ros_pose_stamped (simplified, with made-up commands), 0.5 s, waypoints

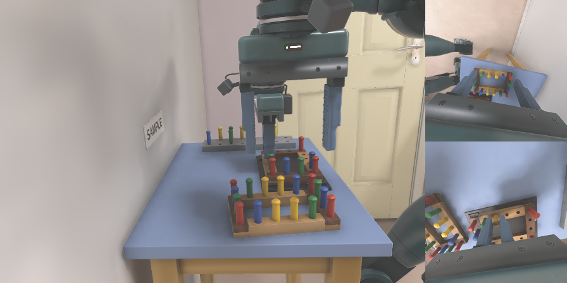R 400 -80 793, 0 0 -100, 0 -100 0, 16. L 399 168 890, 0 1 -100, 100 0 0, 80. Base. Camera 456 524 1001, 9 -95 -29, -99 -7 -7
right_pose: {position: {x: 0.4000, y: -0.0798, z: 0.7932}, orientation: {x: -1.000, y: 0.002, z: 0.000, w: 0.002}}
right_gripper: {position: 0.0162}
left_pose: {position: {x: 0.3987, y: 0.1681, z: 0.8902}, orientation: {x: -0.707, y: -0.707, z: -0.001, w: 0.002}}
left_gripper: {position: 0.0802}
base: {forward: 0.0000, left: 0.0000, turn_left: 0.000}

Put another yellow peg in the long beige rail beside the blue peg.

right_pose: {position: {x: 0.3998, y: -0.0794, z: 0.8099}, orientation: {x: -1.000, y: 0.003, z: 0.001, w: 0.001}}
right_gripper: {position: 0.0161}
left_pose: {position: {x: 0.3989, y: 0.1680, z: 0.8907}, orientation: {x: -0.707, y: -0.707, z: -0.001, w: 0.003}}
